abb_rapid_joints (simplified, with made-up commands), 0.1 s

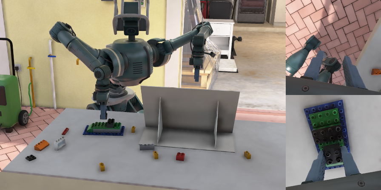R joints 22 134 -41 133 -64 56 -29, 240 -432 88, 0 0 -100, 64 -77 0, 31. L joints 125 39 -108 113 -63 85 -75, 388 139 172, -1 0 -100, 61 -80 0, 40. Torso joints 223. Base. Camera 1402 -1509 737, -61 72 -33, 76 65 1
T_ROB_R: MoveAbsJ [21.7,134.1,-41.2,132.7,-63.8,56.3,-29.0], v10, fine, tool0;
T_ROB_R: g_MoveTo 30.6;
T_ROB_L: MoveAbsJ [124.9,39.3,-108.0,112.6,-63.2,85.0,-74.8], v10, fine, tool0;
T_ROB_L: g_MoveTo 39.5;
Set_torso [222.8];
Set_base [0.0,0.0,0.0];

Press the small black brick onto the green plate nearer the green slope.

T_ROB_R: MoveAbsJ [22.3,133.4,-42.2,133.9,-65.4,55.7,-26.5], v80, fine, tool0;
T_ROB_R: g_MoveTo 0.0;
T_ROB_L: MoveAbsJ [125.0,39.3,-107.9,112.6,-63.1,85.1,-74.8], v10, fine, tool0;
Set_base [0.1,0.2,0.0];
